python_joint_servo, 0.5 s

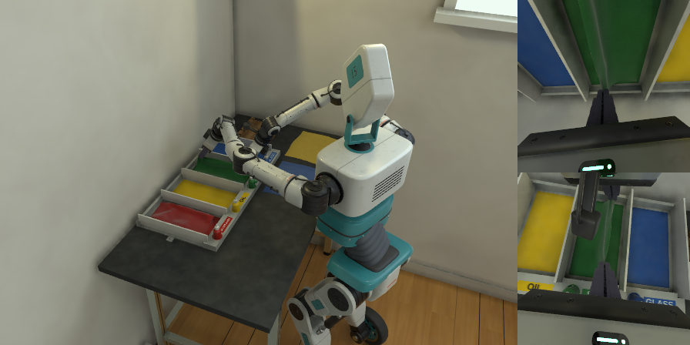R joints 113 -2 -124 78 99 -44 54, 583 78 891, 42 21 -88, 43 -90 -1, 2. L joints 89 8 -94 38 68 -63 -116, 770 167 890, 54 13 -83, -42 90 -14, 2. Torso joints 304. Base. Camera -640 1130 2058, 59 -55 -60, -68 -74 1
right.servo_j([1.975, -0.031, -2.172, 1.353, 1.726, -0.774, 0.938])
right.gripper.move(0.002)
left.servo_j([1.555, 0.142, -1.642, 0.659, 1.182, -1.097, -2.030])
left.gripper.move(0.002)
torso.move(0.304)
base.move(0.000, 0.000, 0.000)

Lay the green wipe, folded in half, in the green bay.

right.servo_j([1.933, 0.012, -2.215, 1.363, 1.706, -0.705, 0.927])
left.servo_j([1.502, 0.043, -1.627, 0.499, 1.181, -1.024, -2.067])
left.gripper.move(0.000)
